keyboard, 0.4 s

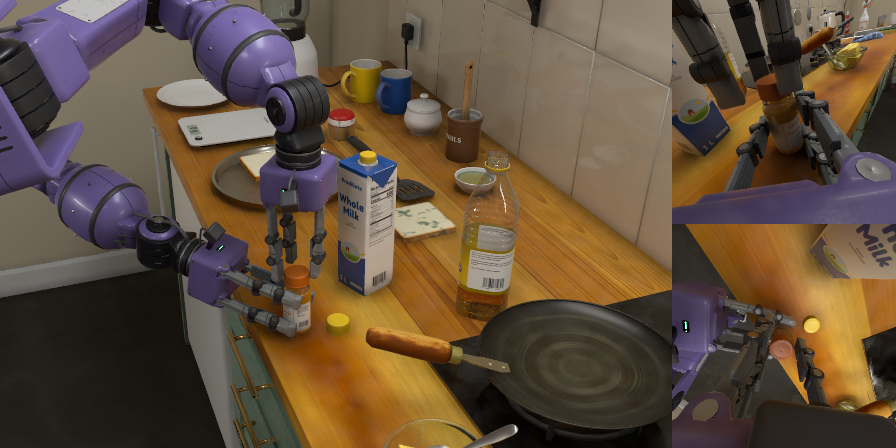R -51 649 1036, -1 100 0, 94 1 -33, 37. L -62 718 1027, 89 19 -41, -42 0 -91, 41. Camera 763, 0 49 87, 100 0 0

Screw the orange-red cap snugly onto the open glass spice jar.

R> d6 f1 s6 e41 x9 L> x10
